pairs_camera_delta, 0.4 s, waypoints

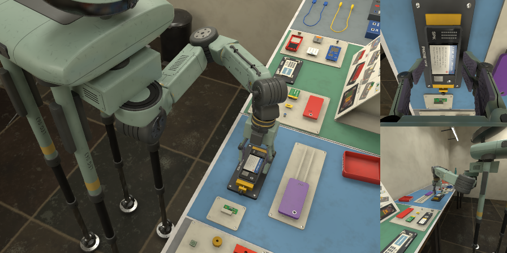R 190 100 1079, -5 77 64, 90 31 -31, 66. Base. Camera 897, -1 -69 -72

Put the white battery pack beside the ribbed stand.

position x=-1 y=+1 z=+1 grip=-27
